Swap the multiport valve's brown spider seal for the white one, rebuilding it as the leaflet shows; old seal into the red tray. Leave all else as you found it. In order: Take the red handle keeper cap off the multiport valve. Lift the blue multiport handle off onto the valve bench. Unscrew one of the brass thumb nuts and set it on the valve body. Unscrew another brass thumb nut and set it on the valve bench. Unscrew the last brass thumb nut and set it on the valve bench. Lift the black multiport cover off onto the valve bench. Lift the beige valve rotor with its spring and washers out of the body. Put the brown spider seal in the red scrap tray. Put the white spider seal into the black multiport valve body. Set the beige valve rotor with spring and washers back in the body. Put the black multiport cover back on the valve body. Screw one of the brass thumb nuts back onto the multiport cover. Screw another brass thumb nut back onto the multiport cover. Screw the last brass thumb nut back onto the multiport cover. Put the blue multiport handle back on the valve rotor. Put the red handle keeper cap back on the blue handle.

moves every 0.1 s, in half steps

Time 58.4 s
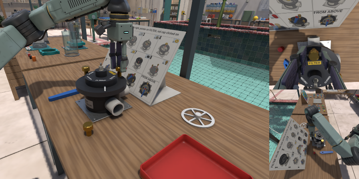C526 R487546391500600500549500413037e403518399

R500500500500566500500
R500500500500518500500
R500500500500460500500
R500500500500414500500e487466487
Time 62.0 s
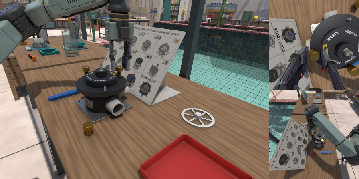C526 R487546391500600500412500453036e401513397

R500500500500612500500
R500500500500608500500e505518507
R500500500500610500500e503508503
R500500500500612500500e500498500
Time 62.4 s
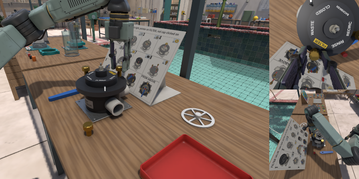C526 R487546391500600500410500544036e403517399

R500500500500608500500e500498500
R500500500500610500500e502506501
R500500500500610500500e500502500
R500500500500610500500e500500500
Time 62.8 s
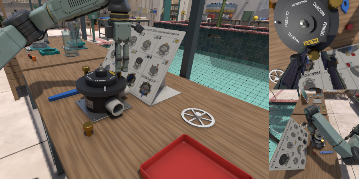C526 R487546391500600500471500596036e403517399

R498500499500612500500e496494499
R500500500500612500500
R500500500500612500500e498498499
R500502500500612500500
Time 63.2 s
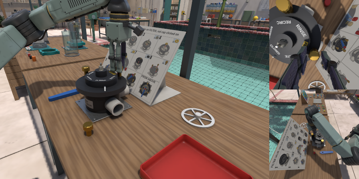C526 R487546391500600501552500585036e403517399

R500500500500612500500e497494497
R502500501500610500500
R500498500500610500500e500498500
R500500500499604502484e498496499
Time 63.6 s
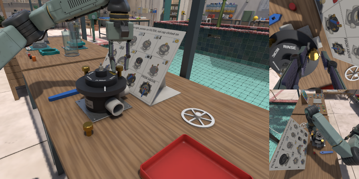C526 R487546391500600500598500519036e403518399

R500500500500568500500
R500500500500516500500
R500500500500460500500
R500500500500412500500
